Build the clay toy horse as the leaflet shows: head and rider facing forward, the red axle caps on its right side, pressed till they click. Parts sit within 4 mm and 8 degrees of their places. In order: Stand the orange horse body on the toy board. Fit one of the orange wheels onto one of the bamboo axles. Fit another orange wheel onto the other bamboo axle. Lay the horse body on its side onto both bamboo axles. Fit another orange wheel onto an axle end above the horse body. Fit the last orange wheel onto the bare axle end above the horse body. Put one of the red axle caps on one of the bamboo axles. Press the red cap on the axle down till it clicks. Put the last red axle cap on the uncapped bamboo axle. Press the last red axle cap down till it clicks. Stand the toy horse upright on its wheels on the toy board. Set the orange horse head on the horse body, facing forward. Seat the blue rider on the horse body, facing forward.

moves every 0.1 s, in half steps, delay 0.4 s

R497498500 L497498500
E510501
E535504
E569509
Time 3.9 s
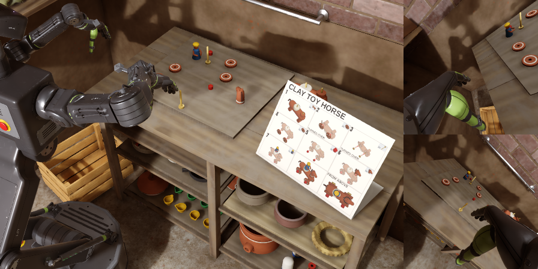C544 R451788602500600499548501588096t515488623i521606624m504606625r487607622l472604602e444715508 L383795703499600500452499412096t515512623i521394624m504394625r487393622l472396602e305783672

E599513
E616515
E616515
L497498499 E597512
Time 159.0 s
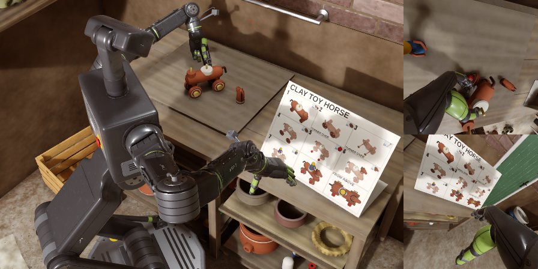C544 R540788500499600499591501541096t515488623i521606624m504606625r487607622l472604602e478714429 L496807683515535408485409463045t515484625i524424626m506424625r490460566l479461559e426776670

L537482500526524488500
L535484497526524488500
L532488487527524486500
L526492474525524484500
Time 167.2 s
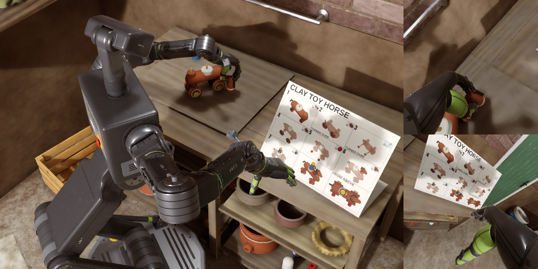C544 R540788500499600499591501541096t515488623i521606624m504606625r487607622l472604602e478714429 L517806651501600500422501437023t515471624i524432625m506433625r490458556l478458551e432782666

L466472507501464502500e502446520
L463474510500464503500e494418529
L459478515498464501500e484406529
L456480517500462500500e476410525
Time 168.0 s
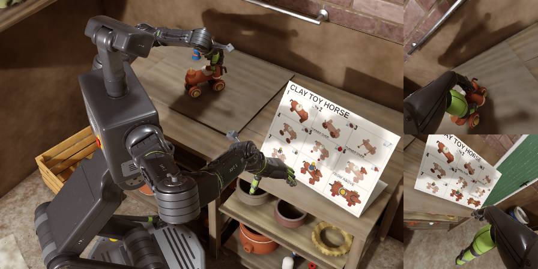C544 R541788500499600499591501541096t515488623i521606624m504606625r487607622l472604602e478714429 L503794654500600501467501405023t515471624i524432625m506433625r490458556l478458551e433764672

L457482516500464500500e482438498
L456482517498464501500e476446498
L456478517500464500500e479452495
L462488515500468500500e480466497
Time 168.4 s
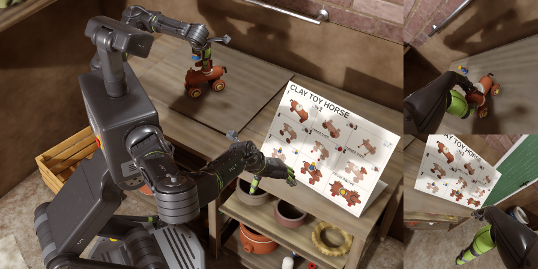C544 R540788500499600499591501541096t515488623i521606624m504606625r487607622l472604602e479714429 L493790658500600501495501400023t515471624i524432625m506433625r490458556l478458551e429747674

L469496512498474501500e483472497
L480504507498484501500e490482497
L492506503
L497504500501498502500
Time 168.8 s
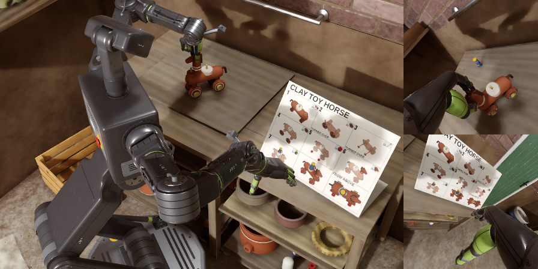C544 R540788500499600499591501541096t515488623i521606624m504606625r487607622l472604602e478714429 L483786662500600501523501403023t515471624i524432625m506433625r490458556l478458551e423735674

hold
L500498500
hold
hold
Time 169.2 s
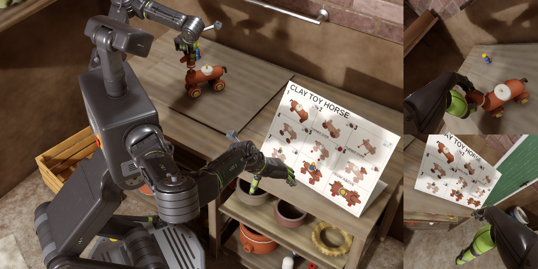C544 R540788500499600499591501541096t515488623i521606624m504606625r487607622l472604602e478714429 L479787664500600500536500407023t515471624i524432625m506433625r490458556l478458551e421732674

L499498498500502500500
L499500498503506500500
L499502498504508499500e500492497
L499506498503506500500
L499506498e500488497
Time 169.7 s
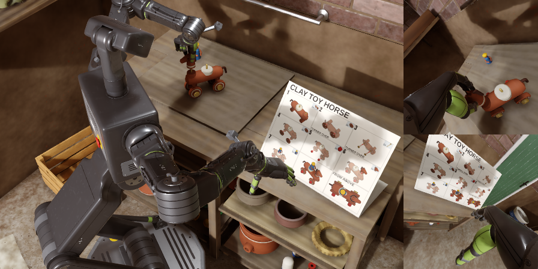C544 R540788500499600499591501541096t515488623i521606624m504606625r487607622l472604602e478714429 L479787664499600500536501407023t515471624i524432625m506433625r490458556l478458551e421732674

L497508500
L498508501
L498510501
L500508500
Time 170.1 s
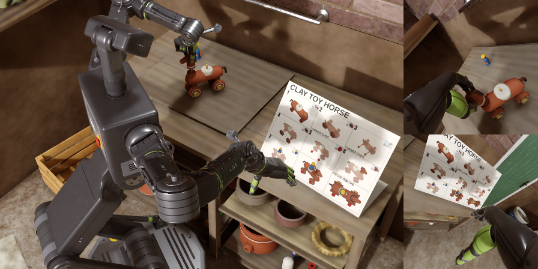C544 R540788500499600499591501541096t515488623i521606624m504606625r487607622l472604602e478714429 L479788664499600502532503405023t515471624i524432625m506433625r490458556l478458551e421731673

L500508500
L498508501
L497508500
L499508498
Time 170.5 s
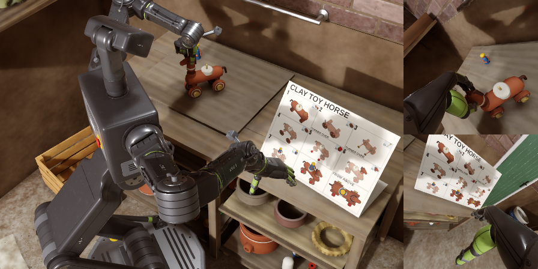C544 R540788500499600499591501541096t515488623i521606624m504606625r487607622l472604602e478714429 L479791664499600502532503405023t515471624i524432625m506433625r490458556l478458551e422730673

L500506500
L500504500
hold
hold
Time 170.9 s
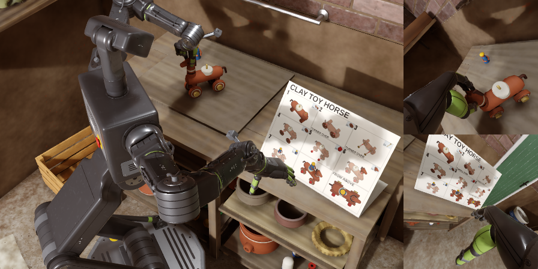C544 R540788500499600499591501541096t515488623i521606624m504606625r487607622l472604602e478714429 L479793664499600502532503405023t515471624i524432625m506433625r490458556l478458551e422731673

Lt500484495i499509497m500509496r500499500
hold
L498500501t500488496i499507498m500507497
Lt500496499i500502500m500502500
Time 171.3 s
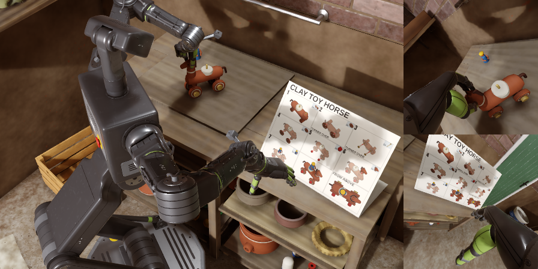C544 R540788500499600499591501541096t515488623i521606624m504606625r487607622l472604602e478714429 L479794664499600502532503405023t515471624i524432625m506433625r490458556l478458551e422732674

Lt501501500i500498500m500498500r500501500
Lt501503500i500496500m500496500
Li500496500
Lt500502500
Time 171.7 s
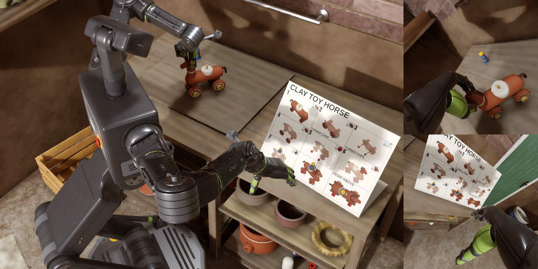C544 R540788500499600499591501541096t515488623i521606624m504606625r487607622l472604602e478714429 L479794664499600502532503405023t515471624i524433625m507434625r490457556l478458551e422732674

L499496498t500502500i500500501r500501502l500501501
L499488498t500503500i500501500l501503503
L500476500i500501500r500501506l500502503
L500456503t500502501m500499501l501502506e488474497
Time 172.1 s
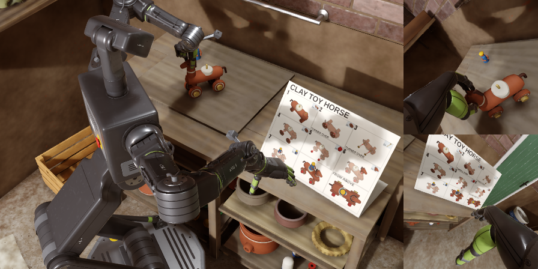C544 R540788500499600499591501541096t515488623i521606624m504606625r487607622l472604602e478714429 L479794664499600502532503405029t515474624i524429625m507430625r490458556l478458551e422732674

L499444508t500505500i500496500m500495500e483460493
L500448527t500504500r500500502e479474495
L502462550500502500500r500500502l500500502e476496500
L503478579r500500502e469508505
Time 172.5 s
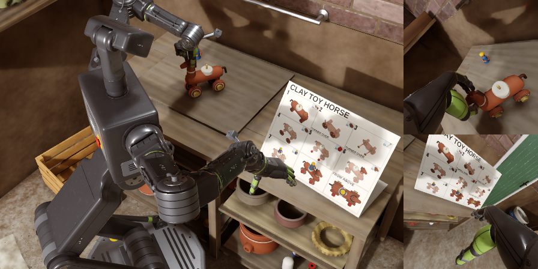C544 R540788500499600499591501541096t515488623i521606624m504606625r487607622l472604602e478714429 L479792663499600502532502405032t515477624i524429625m507429625r490459559l478460553e422731673

L504492598r500500502l500500502e472514505
L506500604500500500500r500500502e479514505
L507502606e488512504
L507510601500500500500e495512504
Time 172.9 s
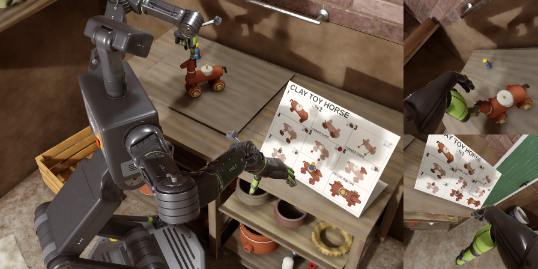C544 R540788499499600500591501541096t515488623i521606624m504606625r487607622l472604602e478714429 L479781669499600502531502405041t515481624i524425625m507425625r490460563l479461558e417726673

L506522597e502514503
L506540590500500497500e508518504
L505556583
L506564580e519532506
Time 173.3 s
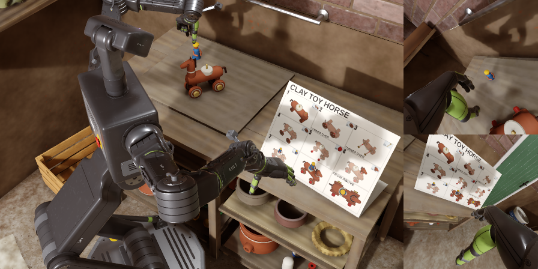C544 R540788500499600499591501541096t515488623i521606624m504606625r487607622l472604602e478714429 L481781692499600501531501405041t515481624i524425625m507424625r490460566l479461560e413729674

L507566574502500499500e526534506
L507566564
L506558553
L502542530
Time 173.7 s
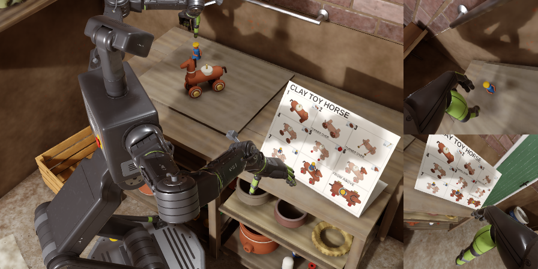C544 R540788500499600499591501541096t515488623i521606624m504606625r487607622l472604602e478714429 L482789712499600500531500405041t515481624i524425625m507424625r490460566l479461560e415732674

L501524512
L501510502
L499502498500500500500
hold
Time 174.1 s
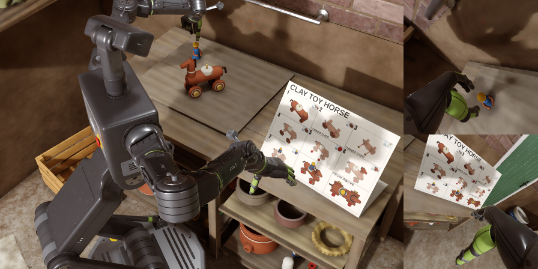C544 R540788500499600499591501541096t515488623i521606624m504606625r487607622l472604602e479714429 L483803727499600500532500405041t515481624i524425625m507424625r490460566l479461560e421739675

hold
hold
hold
hold
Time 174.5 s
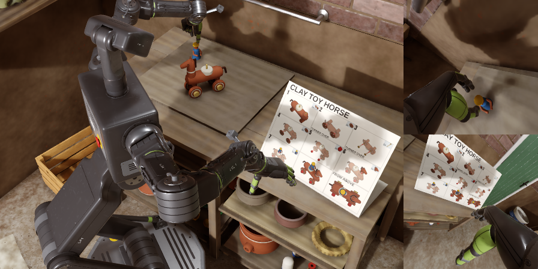C544 R540788500499600499591501541096t515488623i521606624m504606625r487607622l472604602e479714429 L483807728499600500531500405041t515481624i524425625m507424625r490460566l479461560e422740675

L500498497
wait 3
L499504498
L499514498
L500524500
L500532500
L499528498
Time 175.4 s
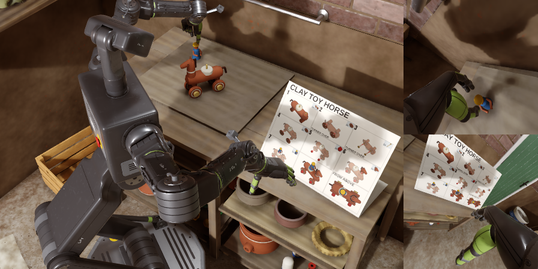C544 R540788500499600499591501541096t515488623i521606624m504606625r487607622l472604602e479714429 L483807728499600500531500405041t515481624i524425625m507424625r490460566l479461560e422740675

L499516498
L500506497
hold
L499498498
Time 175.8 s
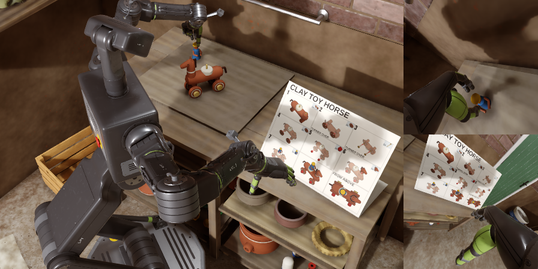C544 R540788500499600499591501541096t515488623i521606624m504606625r487607622l472604602e479714429 L483812728499600500531500405041t515481624i524425625m507424625r490460566l479461560e423742675

Lt500495500i500505500m500505500
Lt500489500i500512500m500511500
Lm500511500
Lt500490500i500511500m500511500
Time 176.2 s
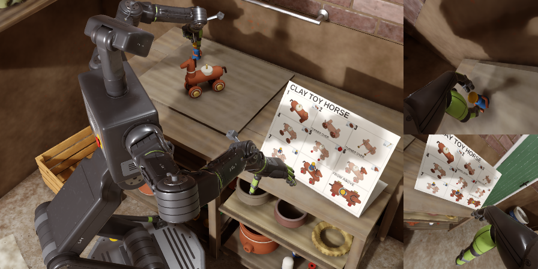C544 R540788500499600499591501541096t515488623i521606624m504606625r487607622l472604602e479714429 L483815728499600500531500405041t515481624i524425625m507424625r490460566l479461560e423743675

Lt500502500i500501500m499500500
Lt500494498i499503499m499502499r500500499l500500499
Lt501485495i498505497m499505497r500500497l501500497
Lt502480494i498508497m500508497
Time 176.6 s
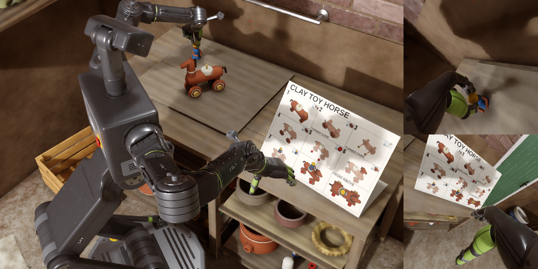C544 R540788500499600499591501541096t515488623i521606624m504606625r487607622l472604602e479714429 L483815728499600500531500405024t515473624i524435626m507434625r490460566l479461560e423743675

Lt502482495m500508497r500500497l501499497
Li499510497m500509496r500500497l501500497
hold
Lt501483495m500509497r500500497l500500498
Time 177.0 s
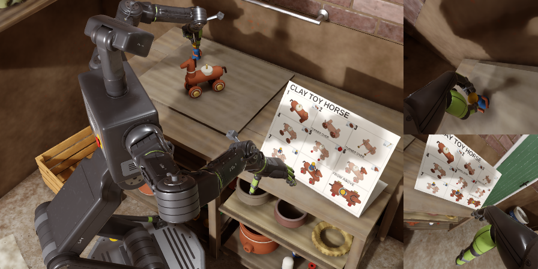C544 R540788500499600499591501541096t515488623i521606624m504606625r487607622l472604602e479714429 L483815728499600500531500405022t515472624i523436625m506434625r490460564l479461558e423743675

Lr500500497l500500498
L500496500
L500486500500502500500r500499497l500499498
L499476496
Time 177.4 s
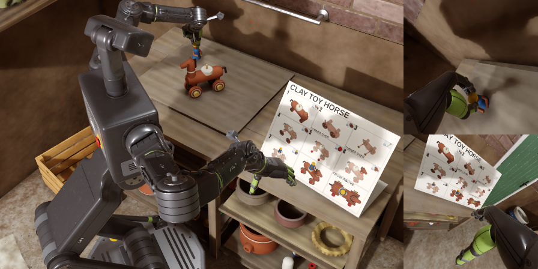C544 R540788500499600499591501541096t515488623i521606624m504606625r487607622l472604602e479714429 L483815728499600500531500405021t516472624i524436625m506435625r490460561l480461555e423743675

L501464487502508499500
L504458478502518499500e474480502
L505462466500528500500r499499499l500499499
L507468458500534500500
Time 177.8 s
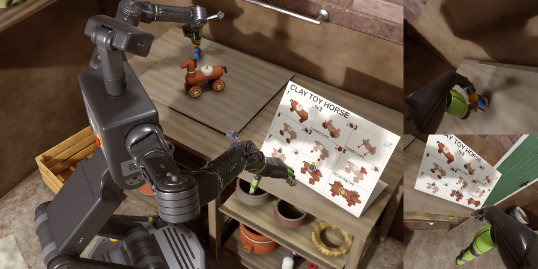C544 R540788500499600499591501541096t515488623i521606624m504606625r487607622l472604602e479714429 L483814728499600500531500405021t515472624i524436625m506435625r491459558l479460553e423743675

L508472453500536500500
L508472453500538500500
L508472453500540500500
L508472453500538500500
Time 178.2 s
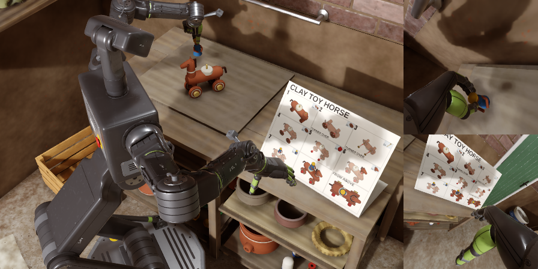C544 R540788500499600499591501541096t515488623i521606624m504606625r487607622l472604602e478714429 L485806722500600500515500401021t515472624i524436625m506435625r490458556l479459552e418740676

L508472453497538500500
L508474453497538500500
L509474454500538500500
L509474454500538500500
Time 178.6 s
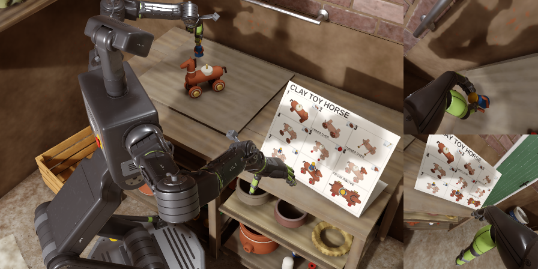C544 R540788500499600499591501541096t515488623i521606624m504606625r487607622l472604602e478714429 L486800712500600501486501401021t515472624i524436625m506435625r490458556l478459551e408740676

L508472453500538500500
L508472453500538500500
L509474454500538500500e485494496
L510472453499540498500
